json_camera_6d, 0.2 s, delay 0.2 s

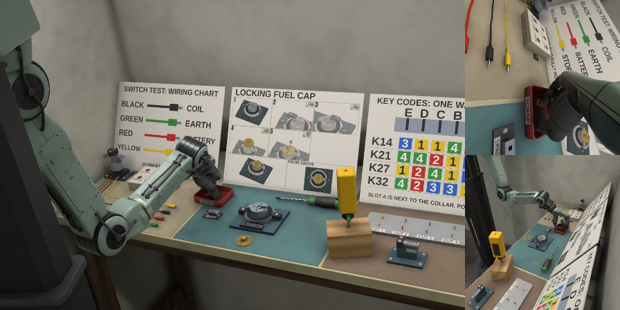R -50 119 1826, 49 71 50, -32 -39 86, 2, tips 22 40 129, 24 69 131, 8 53 80, -13 50 71. Camera 949, -16 -87 -46
{"arm": {"position": [-0.050, 0.119, 1.826], "rotation": [-0.809, 0.587, -0.035, -0.321, -0.390, 0.863], "gripper": 0.002, "thumb": [0.022, 0.040, 0.129], "index": [0.024, 0.069, 0.131], "middle": [0.008, 0.053, 0.080], "ring": [-0.013, 0.050, 0.071]}}

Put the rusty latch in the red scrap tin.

{"arm": {"position": [-0.049, 0.124, 1.829], "rotation": [-0.808, 0.588, -0.034, -0.321, -0.391, 0.863], "gripper": 0.000, "thumb": [0.022, 0.043, 0.128], "index": [0.025, 0.067, 0.129], "middle": [0.008, 0.053, 0.079], "ring": [-0.013, 0.051, 0.070]}}
